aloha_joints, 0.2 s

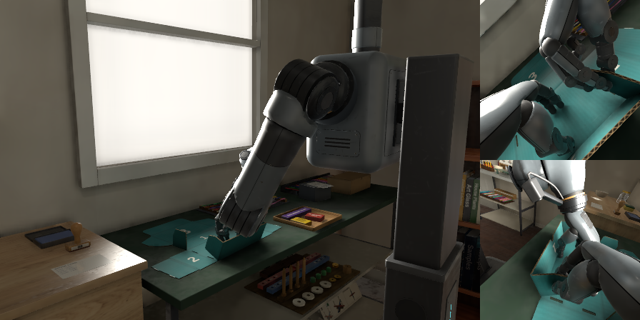R joints 60 50 -84 76 130 -59 -64, 482 -147 859, -38 2 -93, 6 100 0, 0, tips 16 40 123, 24 52 125, 6 56 126, -14 43 57. L joints 24 13 -61 85 0 -66 61, 500 -50 822, -9 0 -100, -98 16 9, 54, tips 17 -14 123, 27 -85 125, 6 -84 125, -13 -40 67. Torso joints 769. Base. Camera -291 869 1296, 63 -76 -16, -77 -63 0
[0.413, 0.232, -1.070, 1.485, -0.008, -1.157, 1.066, 0.56, 0.017, -0.014, 0.123, 0.027, -0.085, 0.125, 0.006, -0.084, 0.125, -0.013, -0.040, 0.067, 1.039, 0.865, -1.471, 1.329, 2.264, -1.023, -1.118, 0.00, 0.016, 0.040, 0.123, 0.024, 0.052, 0.125, 0.006, 0.056, 0.126, -0.014, 0.043, 0.057, 0.769, 0.000, 0.000, 0.000]

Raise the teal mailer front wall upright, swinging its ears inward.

[0.420, 0.221, -1.068, 1.442, 0.043, -1.158, 1.047, 0.53, 0.017, -0.014, 0.123, 0.027, -0.083, 0.125, 0.006, -0.079, 0.127, -0.013, -0.040, 0.067, 1.015, 0.774, -1.451, 1.169, 2.272, -1.089, -1.161, 0.00, 0.020, 0.058, 0.115, 0.023, 0.043, 0.121, 0.006, 0.041, 0.118, -0.013, 0.042, 0.057, 0.767, 0.000, 0.000, 0.000]
